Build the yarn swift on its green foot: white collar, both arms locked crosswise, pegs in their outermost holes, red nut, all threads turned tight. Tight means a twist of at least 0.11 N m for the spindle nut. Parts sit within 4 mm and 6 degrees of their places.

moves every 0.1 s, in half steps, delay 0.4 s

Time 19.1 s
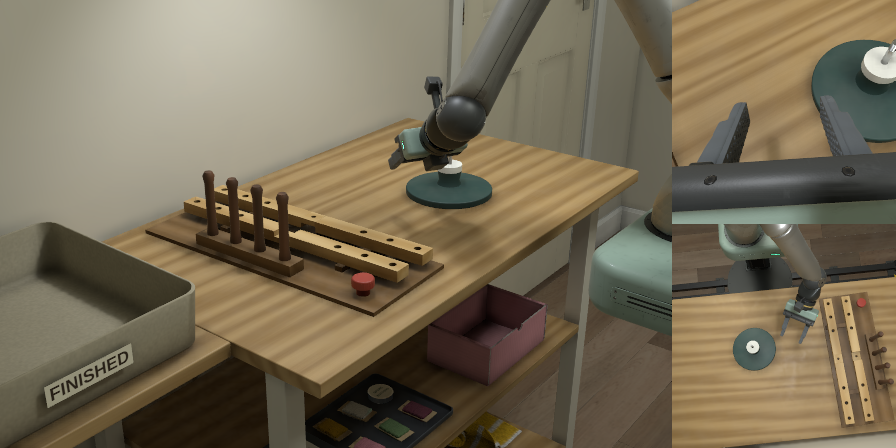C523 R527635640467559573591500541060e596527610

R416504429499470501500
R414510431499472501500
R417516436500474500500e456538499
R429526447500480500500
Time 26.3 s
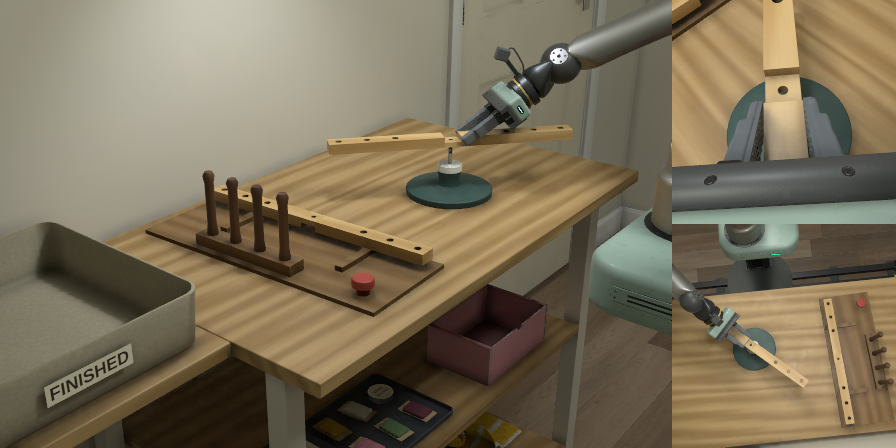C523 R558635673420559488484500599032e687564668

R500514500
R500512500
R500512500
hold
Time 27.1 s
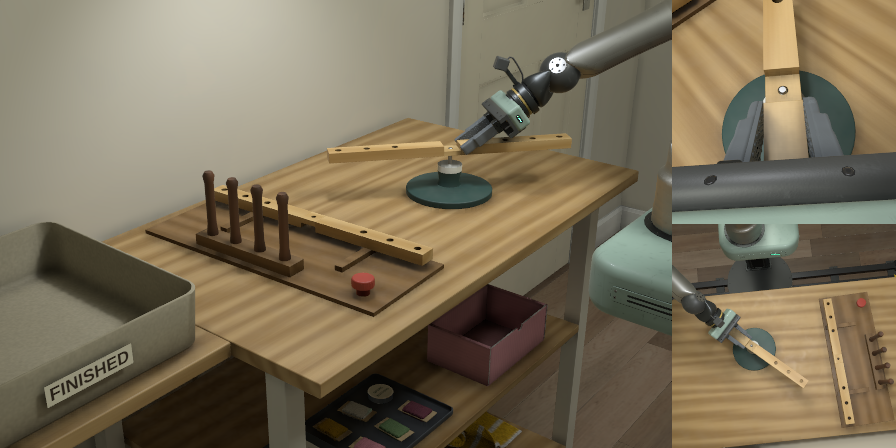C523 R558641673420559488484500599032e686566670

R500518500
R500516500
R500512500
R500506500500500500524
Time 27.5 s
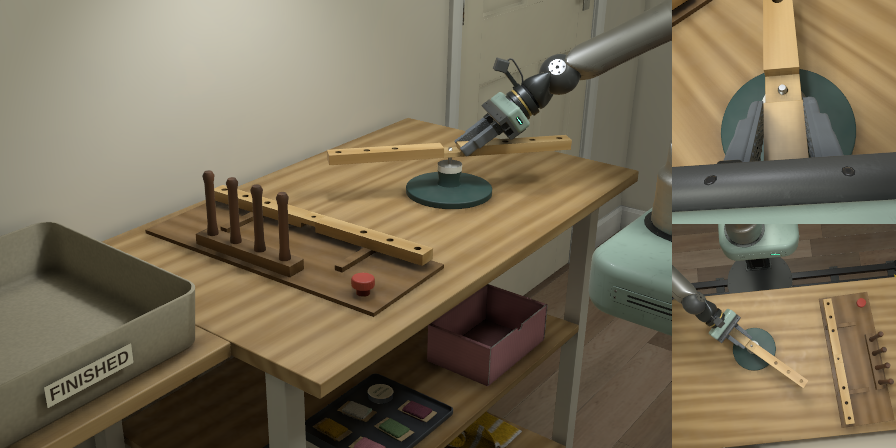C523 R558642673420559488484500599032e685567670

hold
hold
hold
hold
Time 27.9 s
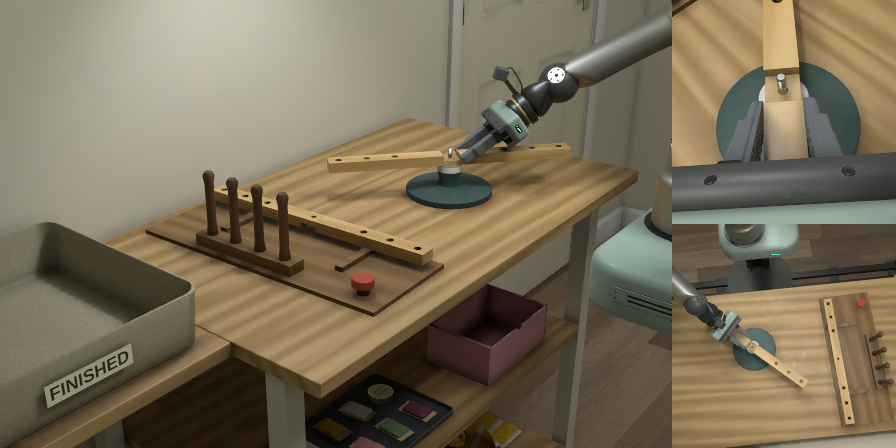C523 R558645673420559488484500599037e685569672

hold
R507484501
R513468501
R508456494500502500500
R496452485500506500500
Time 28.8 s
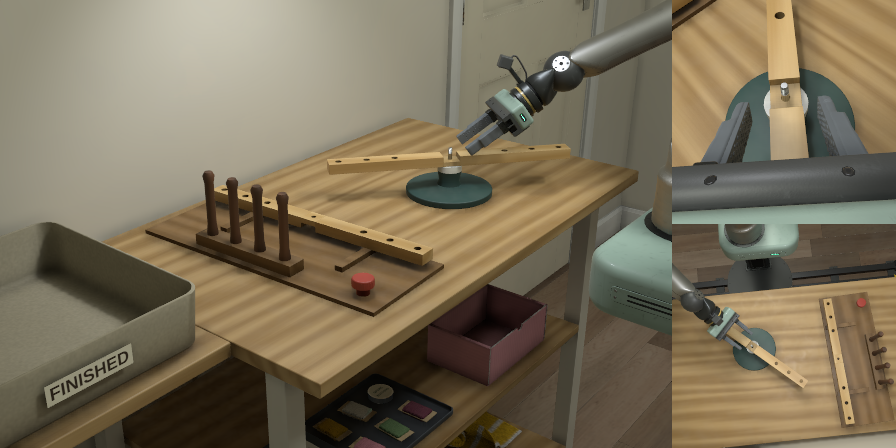C523 R559636672420559489486500599056e687562667

R424494432500528500500e339396427
R421496435501528501500e343422423
R421500435501530501500e360454437
R423502436500530500500e378480454
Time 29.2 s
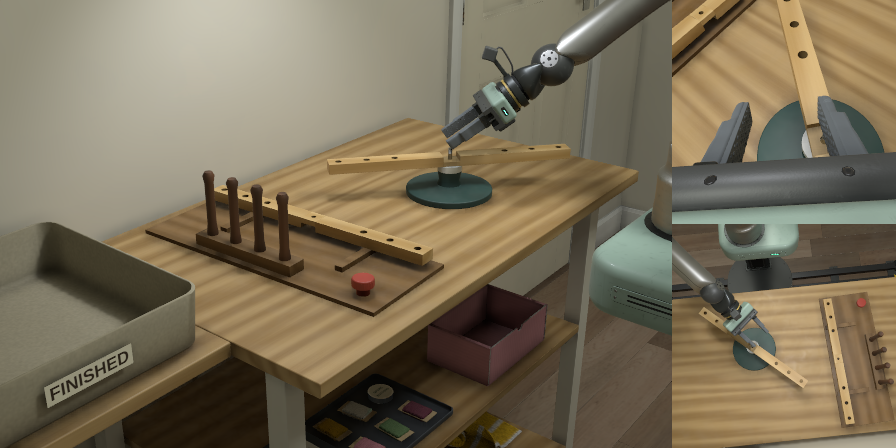C523 R546632659420559501501500600056e663539658

R424506435500530500500e385496463
R426508436500530500500e388504461
R426512436500528500500
R424512435500528500500
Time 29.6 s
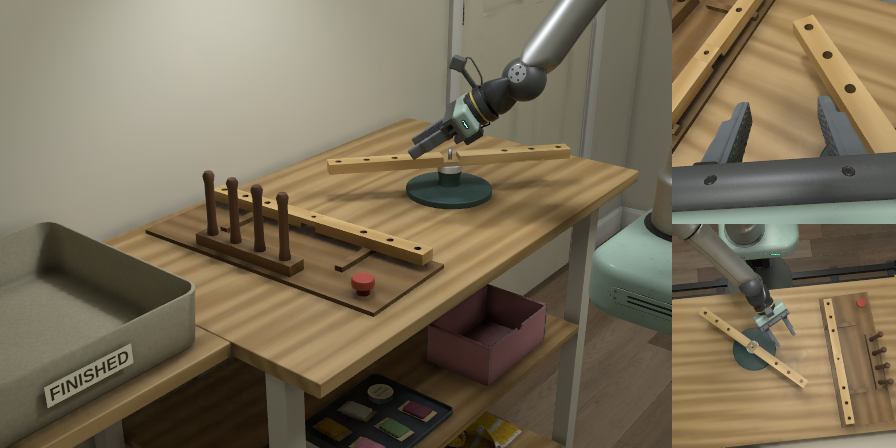C523 R529632644421559519524500597056e632527644

R423518436499526499500
R424524437499524499500
R436532449500520500500
R448536458500514500500
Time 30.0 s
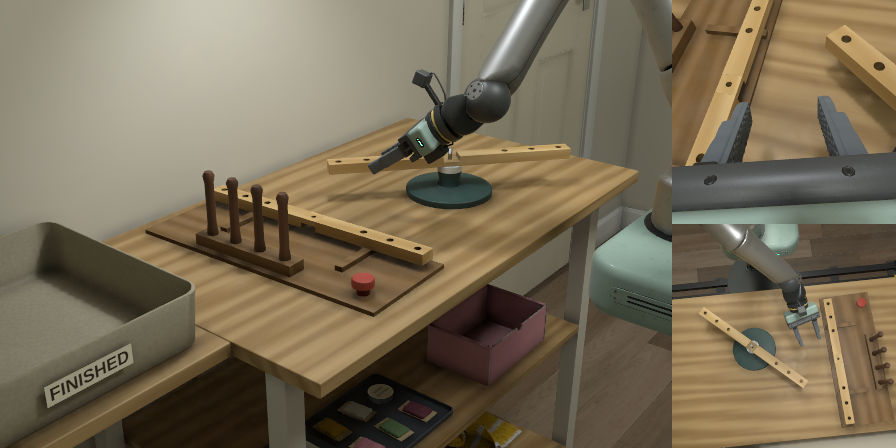C523 R513634631427558536544500590056e608530636

R464534476500510500500
R480526492
R493516499500502500500
hold
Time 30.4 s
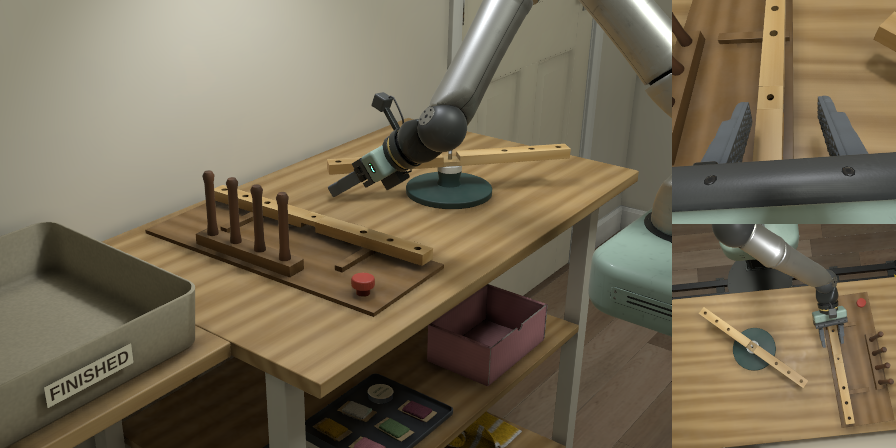C523 R499640619434559546557500582056e588541631

hold
hold
R497518503
R492536506500502500500
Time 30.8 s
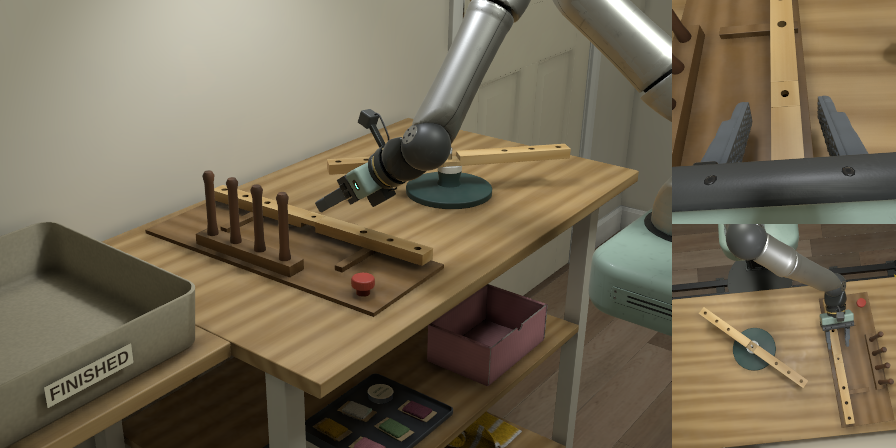C523 R496644618435559548560500580056e583545630

R490546507
R492546506500502500490
R492536506
R494526506
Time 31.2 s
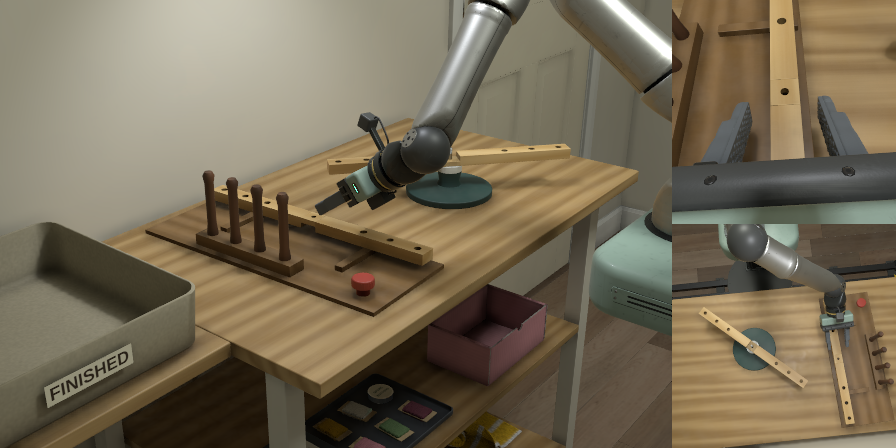C523 R495648619436559549560500580056e581548631

R499512501
hold
hold
R500500500
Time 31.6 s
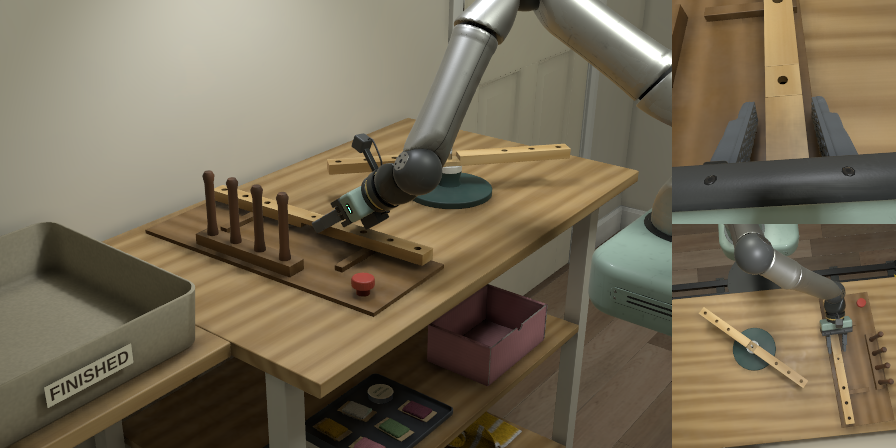C523 R494656620436559549561500579046e576555632

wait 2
R500500500500500500460
R500500500500500500460
R500500500500500500460
R500500500500500500490
R500500500500500500490
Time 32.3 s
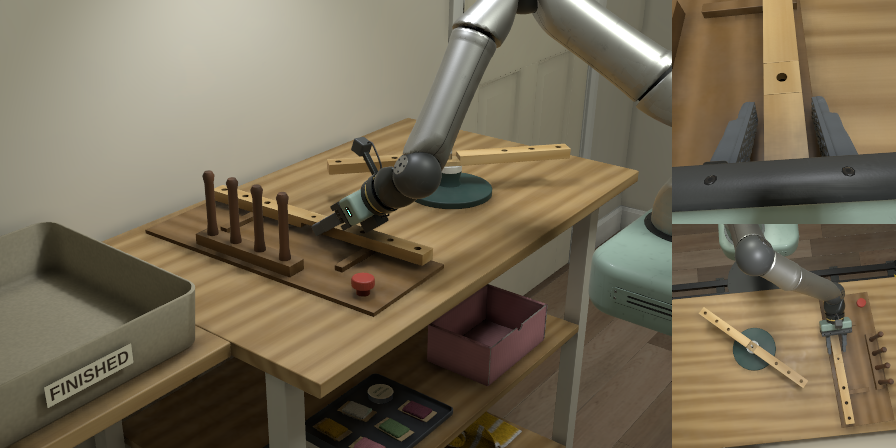C523 R493656620436559549561500579044e576555632

R500500500500500500490
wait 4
R500484500
R501464501
R507444504501504501500
R516434510501510501500
R533426524501516501500e548446494
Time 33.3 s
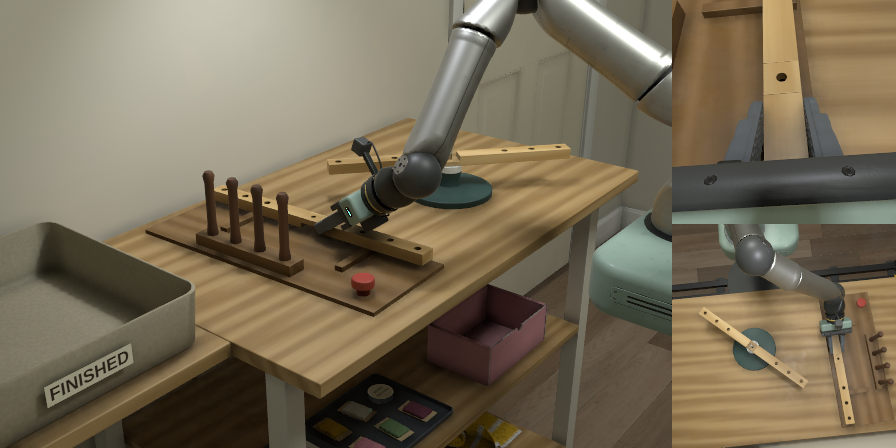C523 R493655620436559549561500579032e577554632

R551422536501520501500
R567432549500524500500
R576446554500528500500
R581460560501530501500
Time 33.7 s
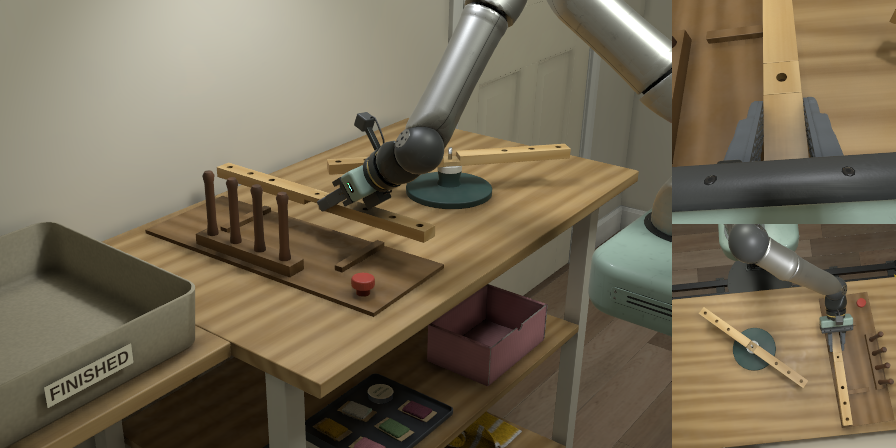C523 R497642622439559553566500575032e584544630

R586470564501532501500
R590480565500534500500e549470495
R591490567501534499500
R590496568501532499500
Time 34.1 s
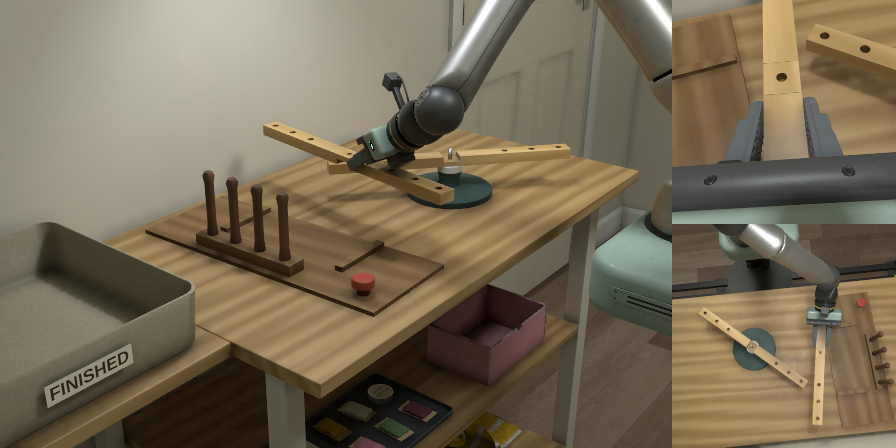C523 R515629636453559566581500558032e598532628

R589502567500530500500
R589508567500528500500
R583514564500526500500
R570522554501522501500e514502520
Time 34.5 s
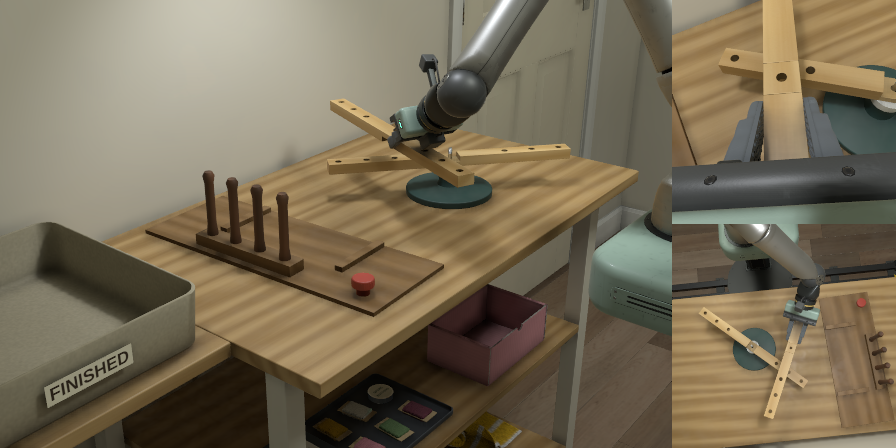C523 R532627649469559574592500539032e609526627

R554528542503516500500
R533530524501510499500
R514526508
R504516501
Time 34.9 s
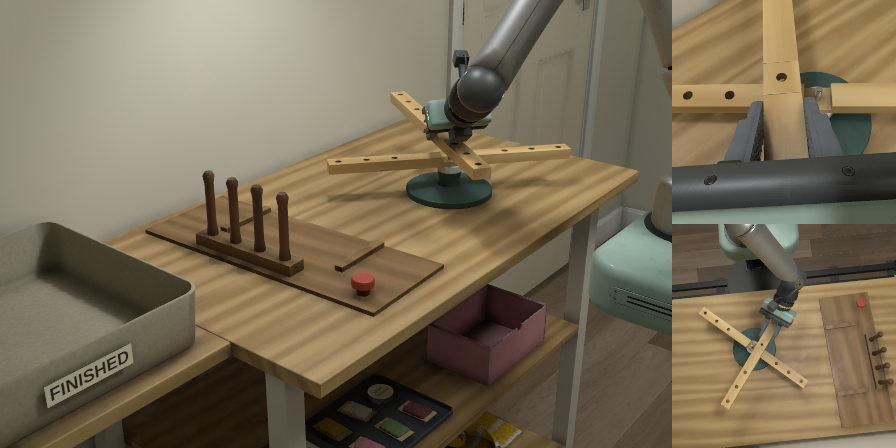C523 R550630662483559579598501520032e614524628

hold
hold
hold
R499502501
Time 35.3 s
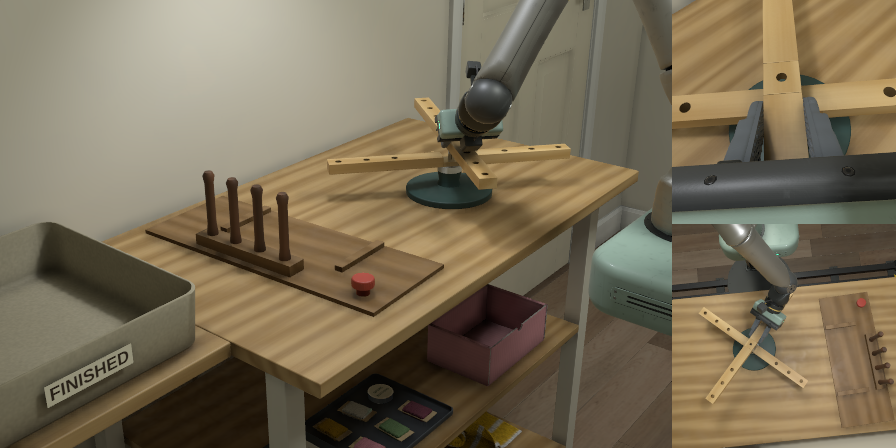C523 R555635666487559580599500516032e612527632

R499506501
R500512500
R501516499
R500516500
R500512500
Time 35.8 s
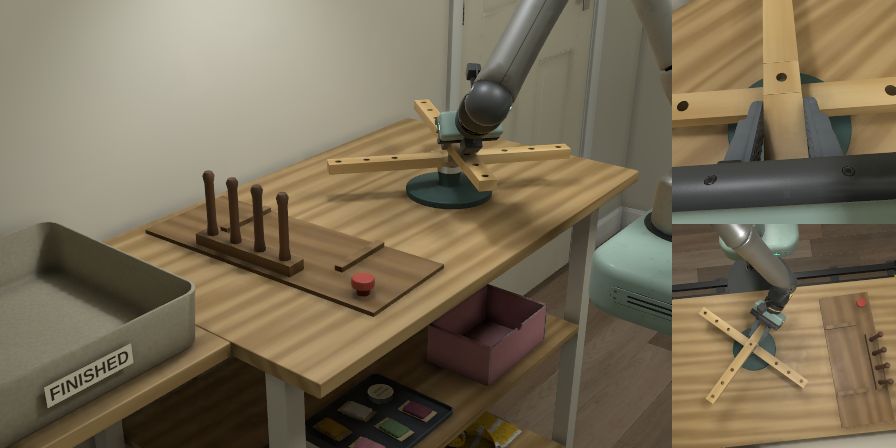C523 R554636666487559580599500516032e612527633

R500510500
R500510500
R500506500
hold
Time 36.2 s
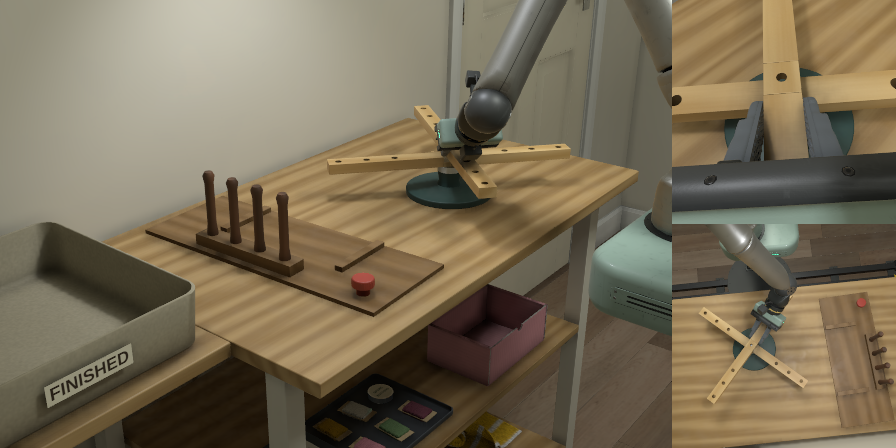C523 R555639666487559580599500516032e609529635

hold
R500504500
R500508500
R500510500
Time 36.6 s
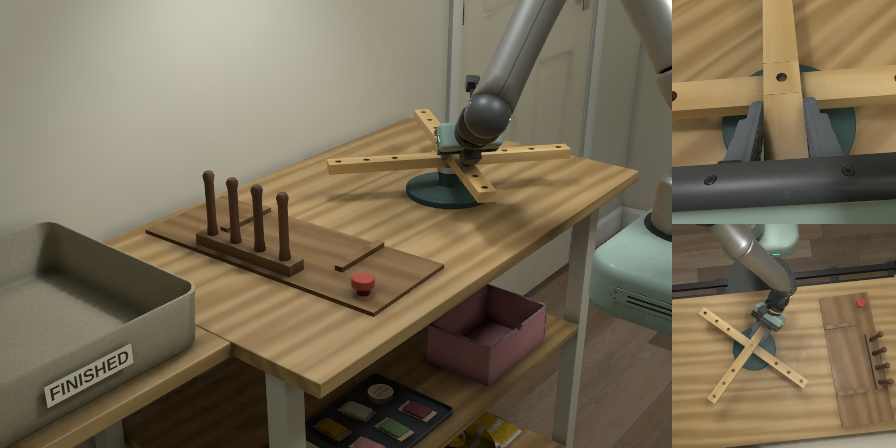C523 R555641666487559580599500516032e608530636

R500510500
hold
hold
hold
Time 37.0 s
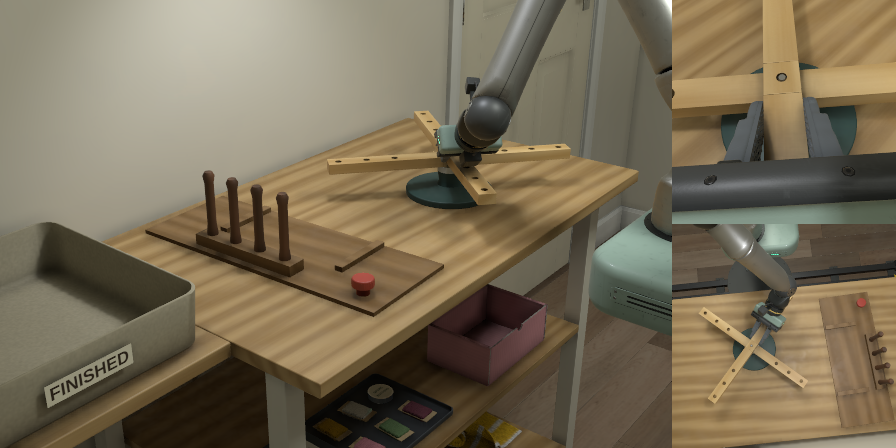C523 R555642666487559580599500516032e607531637

R500508500
R500512500
R500514500
R500514500496500499524
hold
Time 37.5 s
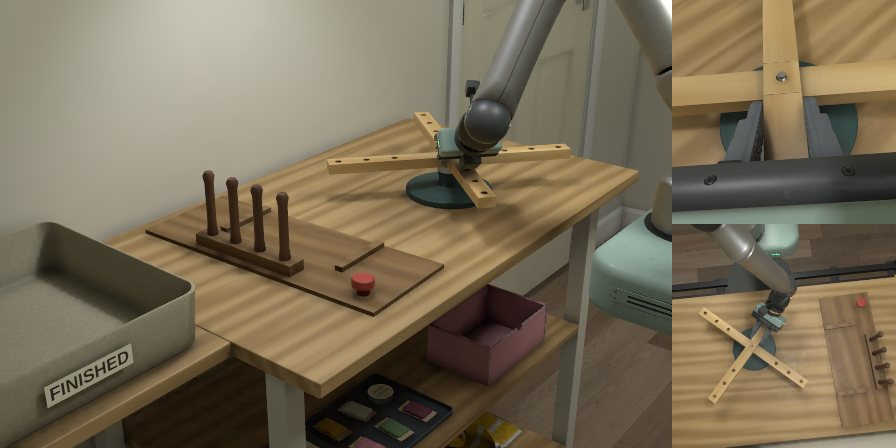C523 R555643666487558581599500516032e606532637

hold
hold
hold
hold
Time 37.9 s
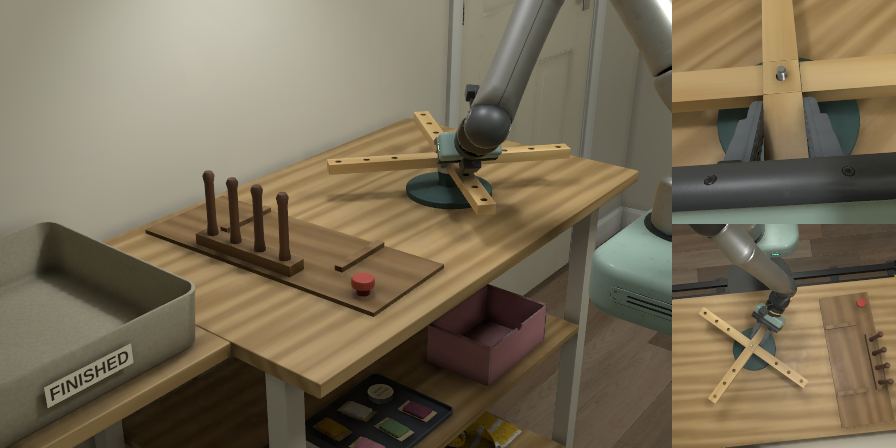C523 R555645666487558580599500516054e605534639

hold
hold
R501484493
R501468487
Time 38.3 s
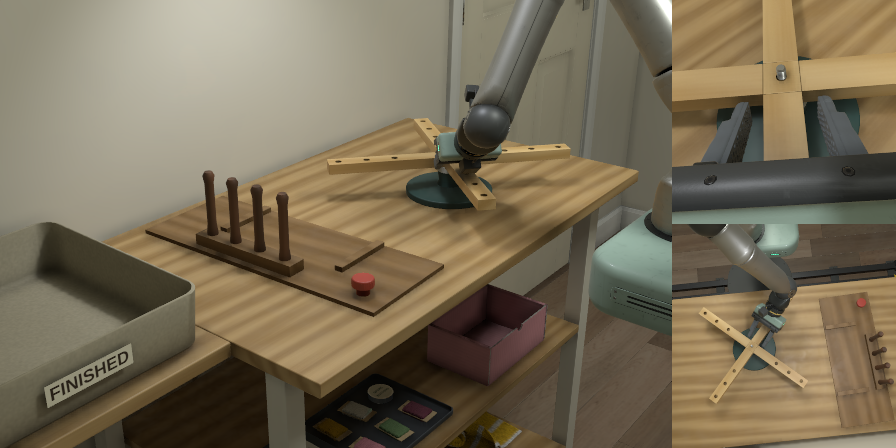C523 R555645666487559580599500516056e605534639

R497456475500496500500
R485452463500492500500
R467456445500486500500e516476463
R449464429500480500497e502486469
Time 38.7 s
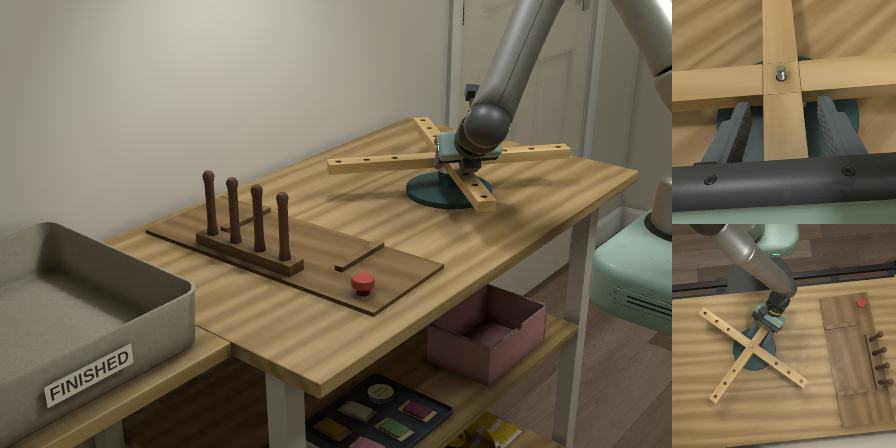C523 R555643665487559580599500516056e607531636

R438472420500478500500e490492473
R432478418500474500500e480498478
R431484419500472500500e477502483
R429488418500470500497e474506486
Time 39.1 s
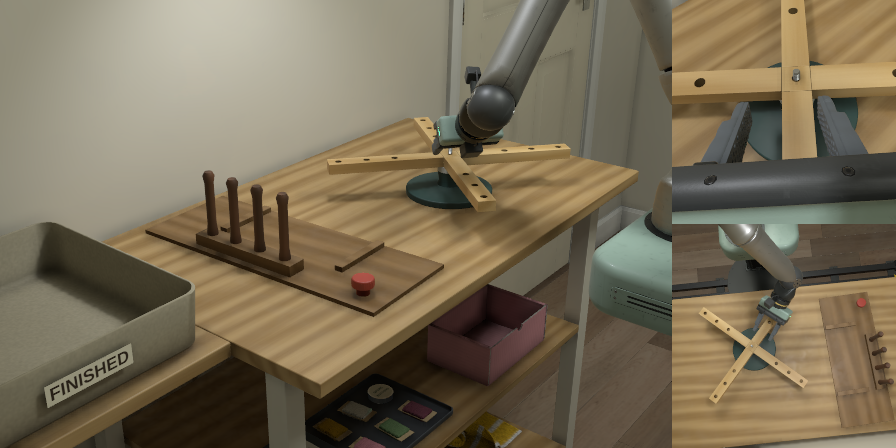C523 R550633655481559579597500524056e610525628

R428490416500468500500e472510489
R428492416500468500500e469514492
R427494418500468503500
R427496418500468503495
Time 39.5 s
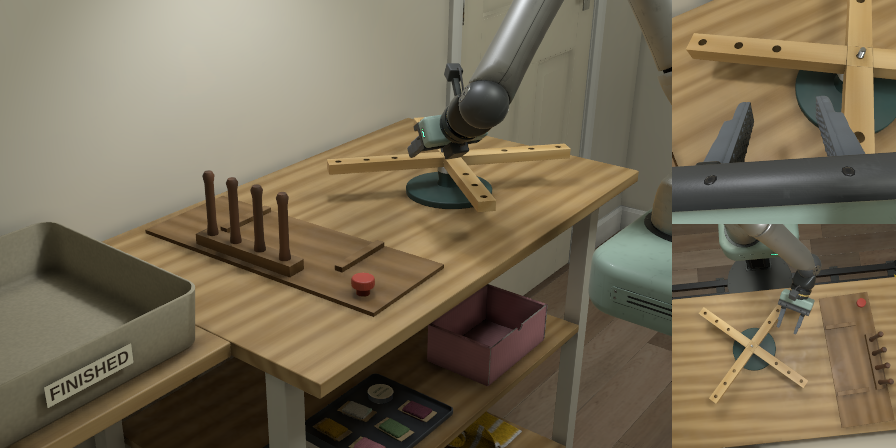C523 R534628635464559572589499545050e605526623

R427498418500468500500
R427500418500468500500
R425500419500470500500e459528496
R424502420500470500500e456532496
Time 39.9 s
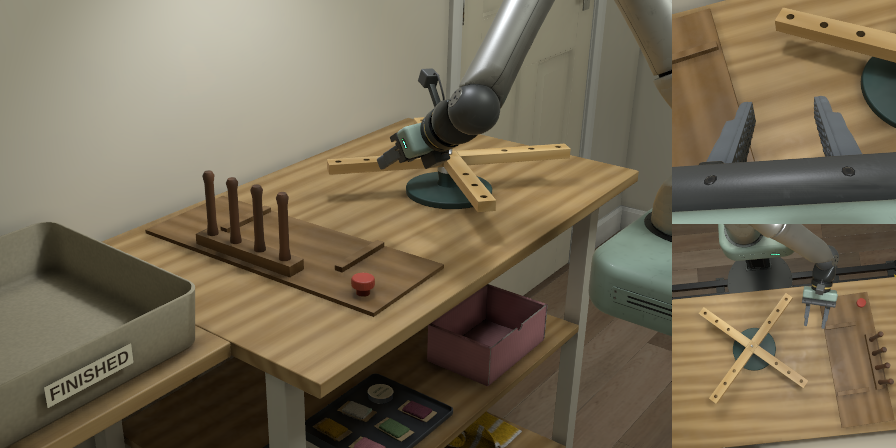C523 R520627618449558563578500563045e598529621

R424508423499472501500e452536492
R425512430499476501500e450538491
R431516444500480500500
R440520461500486500500
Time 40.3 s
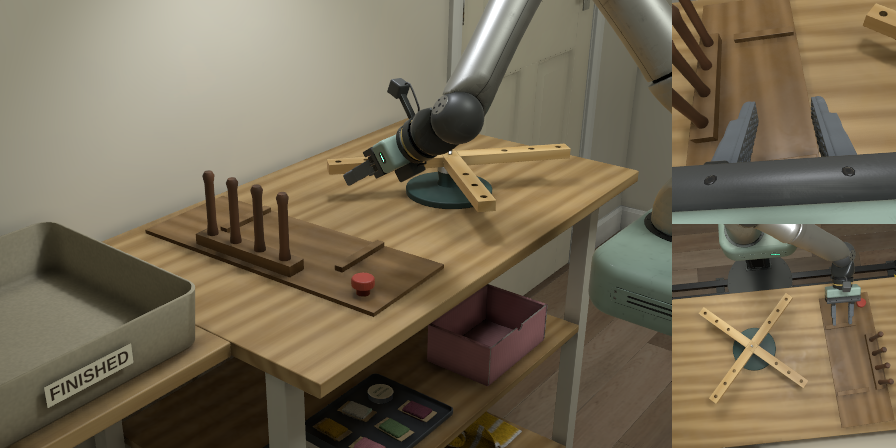C523 R501627598435558548559499581045e589535619

R457522481499490501500
R476520496
R490510502
R497502500501498501500
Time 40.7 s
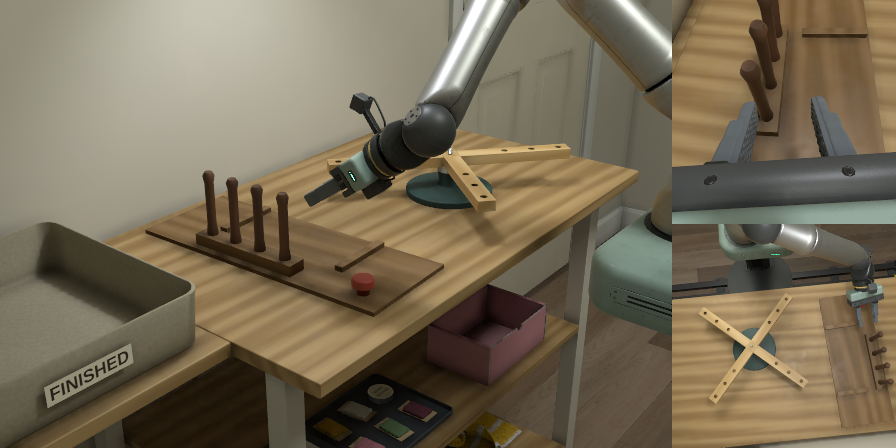C523 R487631585428558538546499589045e578543617

hold
R501500501500500500500
R499502501
R490510504
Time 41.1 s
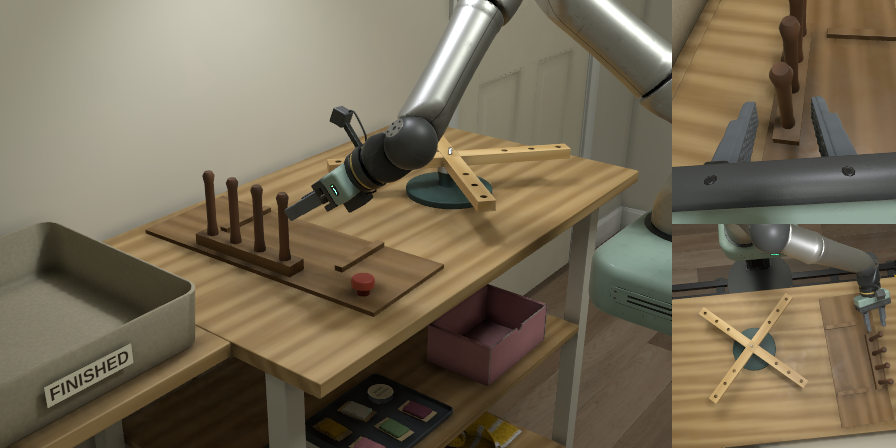C523 R483633584427558536544500590045e576546617

R482522510
R475532515
R471536516500500500495
R473532513
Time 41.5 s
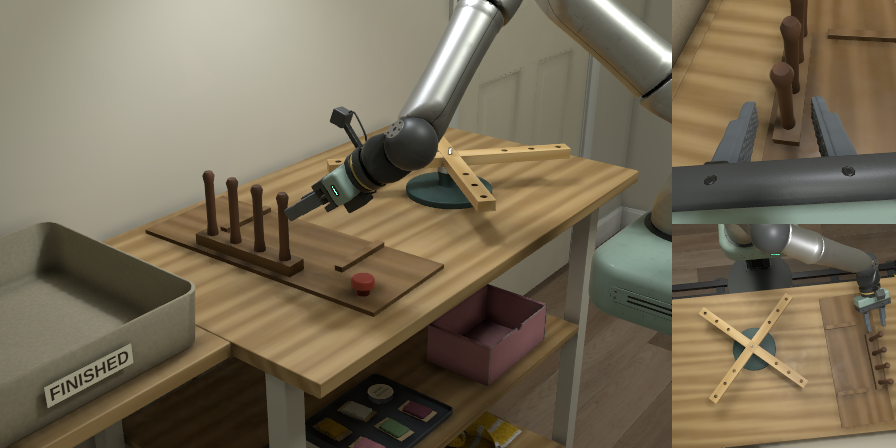C523 R483634585427558536544500590045e575547617

R479524510500500500489
R485518507
R489514506
hold
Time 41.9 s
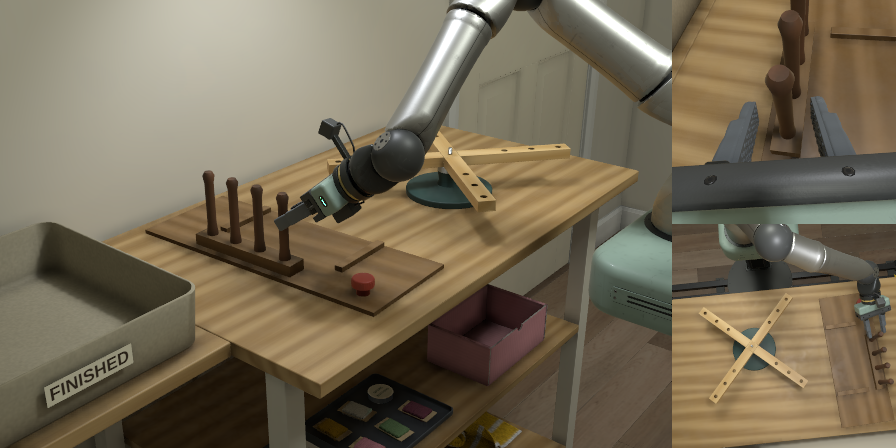C523 R477640588427558536544500590040e571553618

R499502501
hold
hold
R500498500500500500471
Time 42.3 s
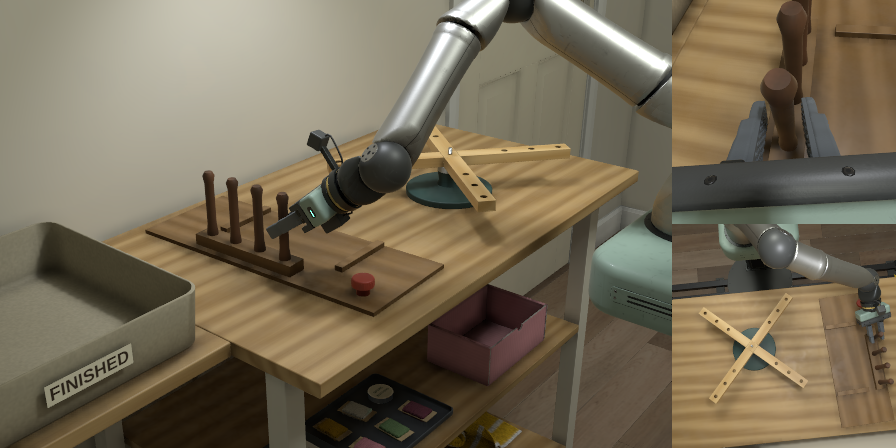C523 R474644589427558536544500590029e569556618

hold
R500500500
hold
hold
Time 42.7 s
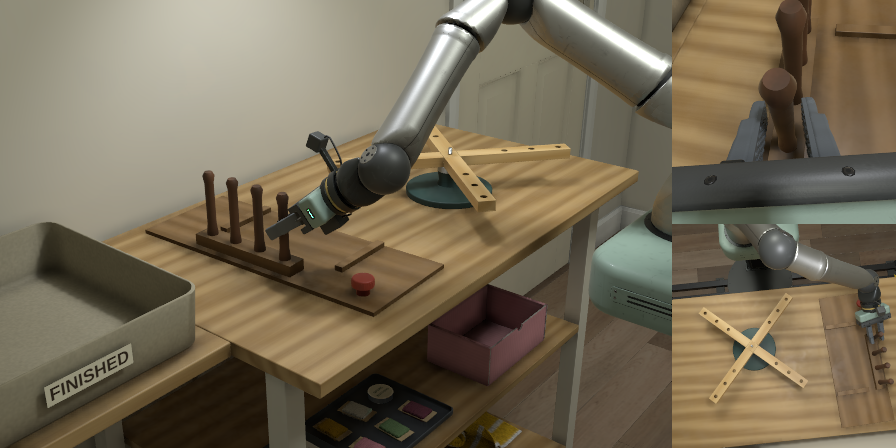C523 R474644589427558536544500590024e569556618

hold
R500482500
R500462500
R501446504
R503436511500502500500
R508424530500504500500
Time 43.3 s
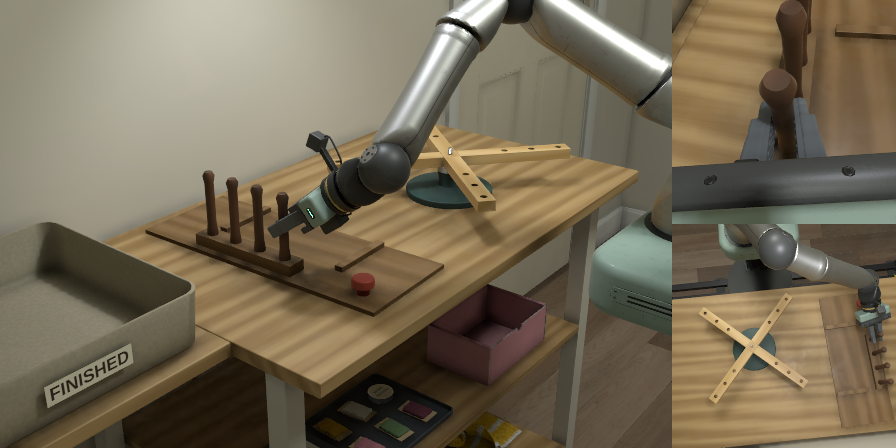C523 R474641589427558536544500590015e570555618

R513418552500506500500e551452522
R520432578500506500500
R524452593500508500500
R525470600500508500500
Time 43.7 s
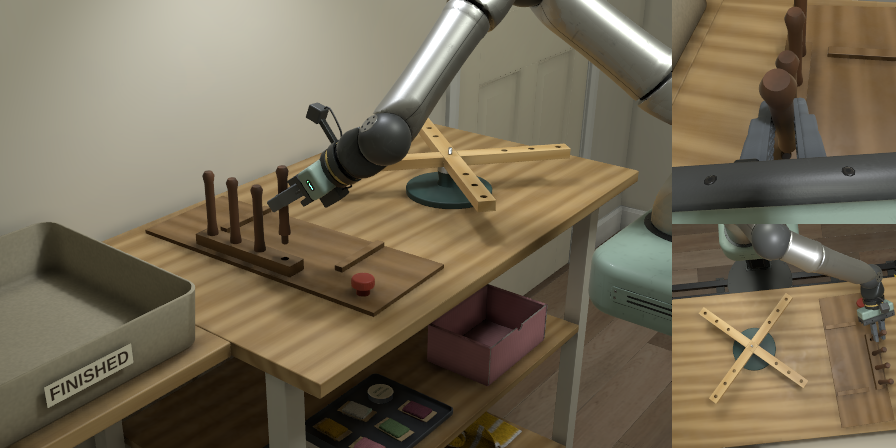C523 R475627594428558537546500589015e577546619

R528486606500508500500
R528500608500508500500
R528508608500510500500
R530512607500510500500e533498538
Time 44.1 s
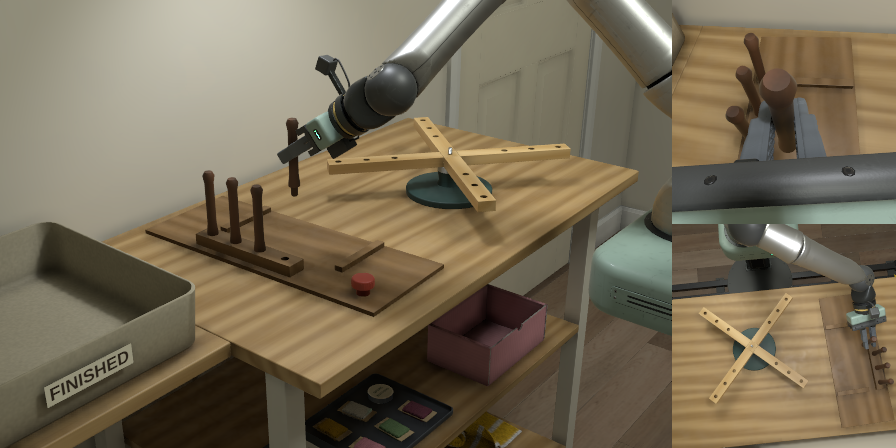C523 R479617611429558541550500587015e589538626

R530514604500508500500
R530514596500506500500
R527512582500504500500
R519510558
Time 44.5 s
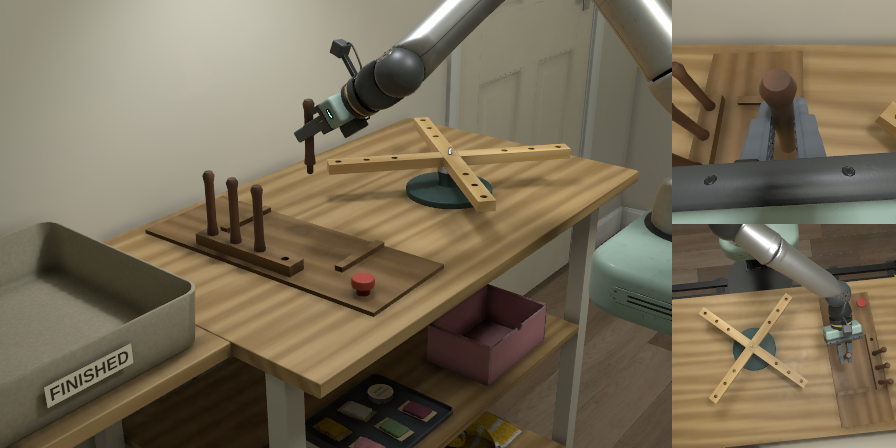C523 R485618635432558545556500583015e597535634

R512508537500502500500
R506504517
R503502506
hold
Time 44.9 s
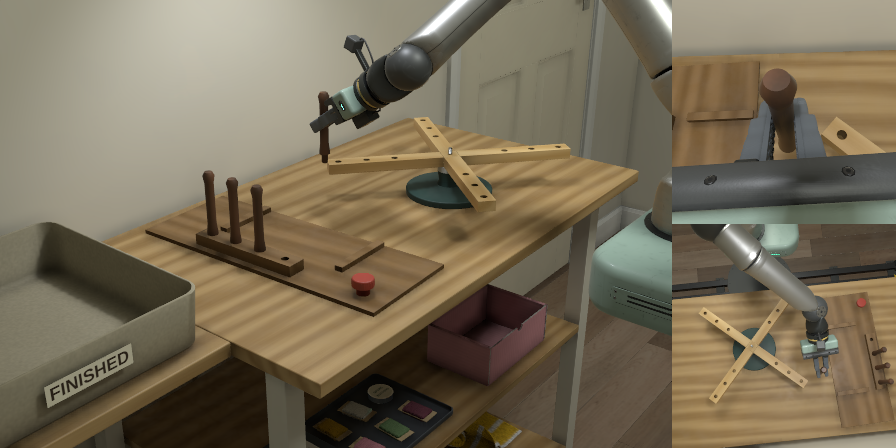C523 R491621653434558547558500581015e603535640

hold
R503500508
R509500520
R512502531
R513502535
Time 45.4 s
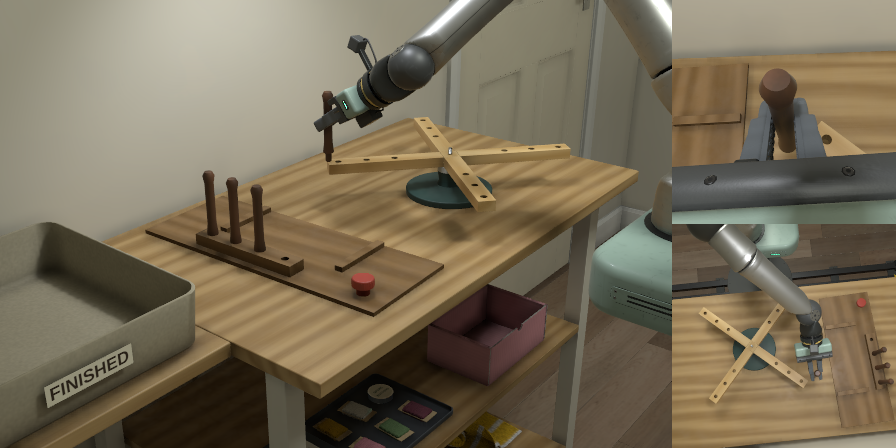C523 R492622655434558548559500581015e603536640

R515504534
R513506530
R507508521
R504508513
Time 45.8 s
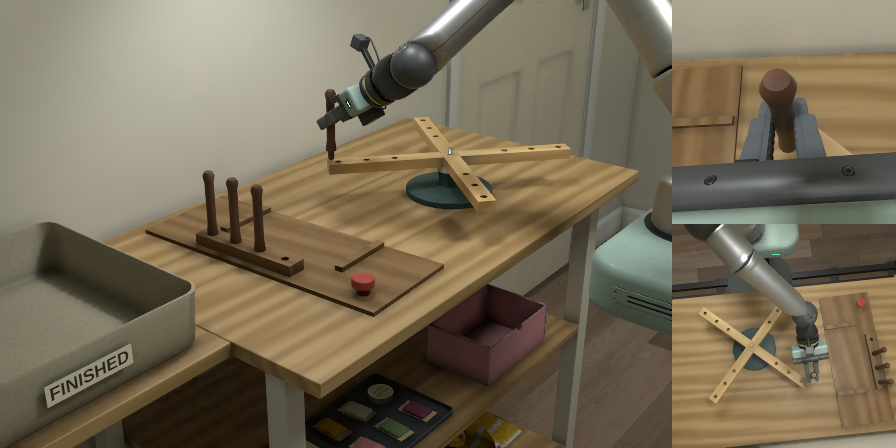C523 R494622661434558548559500581015e606535642

R503508506
R501510504
R500512503
R500514500
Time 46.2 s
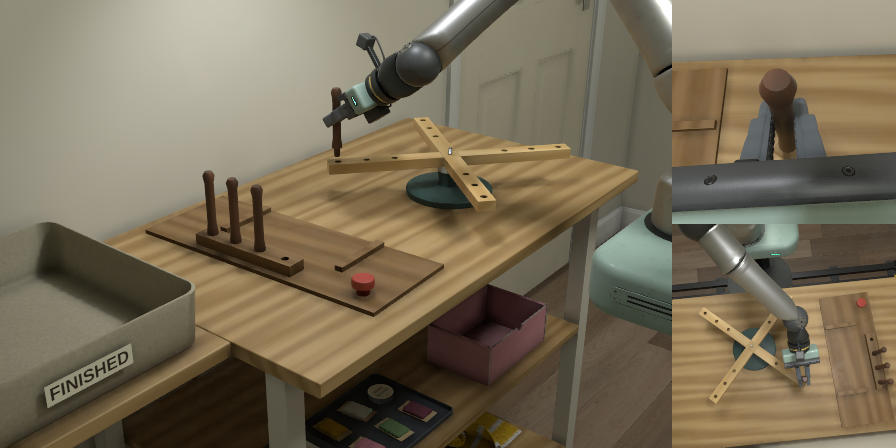C523 R496624666434558548559500581015e607536644

R501516499
R500516500
R500516500
R500516500
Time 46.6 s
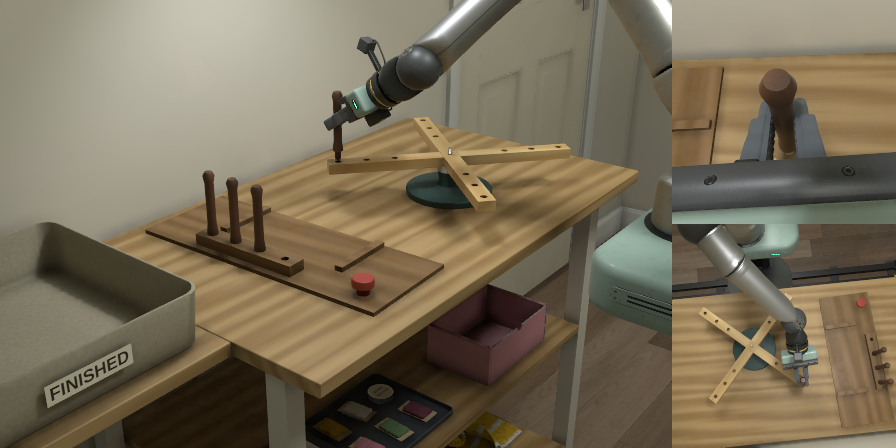C523 R496626667434558548559500581015e606537646

R500510500
hold
hold
R500500500500500500530
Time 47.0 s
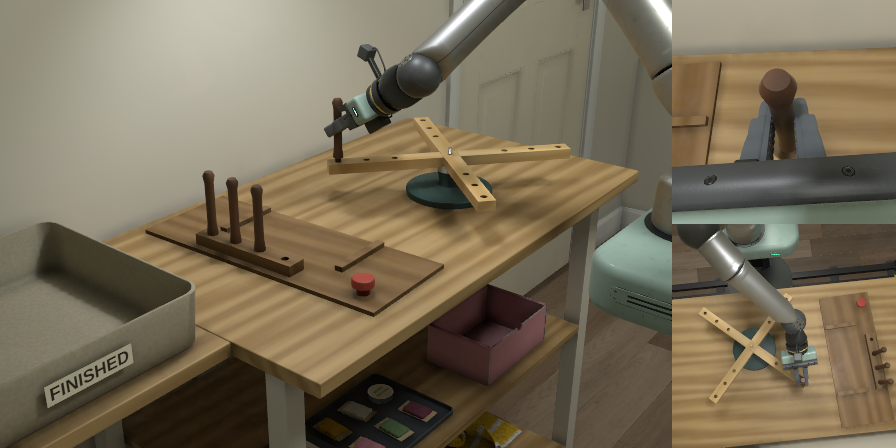C523 R496630666434558548559500581015e605540647

hold
hold
hold
hold
